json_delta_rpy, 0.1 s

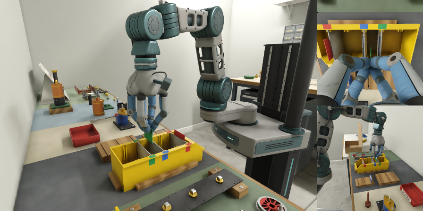R 552 216 990, -1 -1 -100, 87 -49 0, 2, tips 0 -10 157, 12 0 157, 0 11 157, -11 0 157. Base. Camera 644 684 1188, -25 -93 -28, -97 26 -1

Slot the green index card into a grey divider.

{"arm": {"position": {"x": 3.9, "y": 6.9, "z": -0.4}, "grip": 0.00}}
